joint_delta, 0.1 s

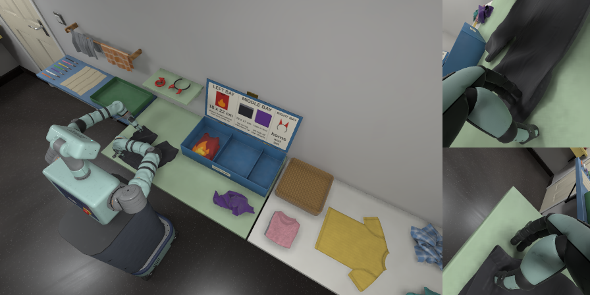R joints 84 -5 -89 72 80 -51 30, 322 246 15, -1 -10 -100, 10 99 -10, 42, tips 13 12 104, 17 67 105, 4 66 105. L joints 51 51 -46 59 137 -84 -74, 544 286 15, 13 -9 -99, 11 99 -8, 42, tips 12 -12 104, 18 -67 105, 3 -66 105. Torso joints 253. Base. Camera -83 -767 1385, 48 28 -83, 51 -86 1

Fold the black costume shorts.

R501502498502502496501485t501513498i500492500m500496499 L498498500501500502500486t501487498i500508499m501503499 B500500500
